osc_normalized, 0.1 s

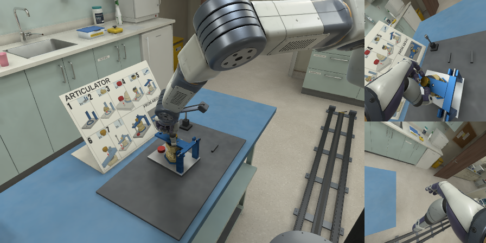R 583 2 538, 0 0 -100, 100 0 0, 96, tips 15 -12 123, 21 106 124, 4 106 125, -13 107 122, -28 104 102. L 352 555 101, -1 0 -100, -97 24 1, 19, tips 17 -23 107, 17 -71 107, 6 -43 74, -10 -40 66, -21 -39 59. Base. Camera -317 792 630, 78 -32 -54, -38 -92 0

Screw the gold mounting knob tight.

[0.000, 0.000, 0.000, 0.000, 0.000, 0.000, -1.00, 0.000, 0.000, 0.000, 0.000, 0.000, 0.000, 0.000, 0.000, 0.000, 0.000, 0.000, 0.000, 0.000, 0.000, 0.000, 0.002, 0.000, 0.000, -0.002, 0.001, 0.034, 0.60, 0.000, 0.000, 0.000, 0.000, 0.000, 0.000, 0.000, 0.000, 0.000, 0.000, 0.000, 0.000, 0.000, 0.000, 0.000, 0.000, 0.000, 0.000]
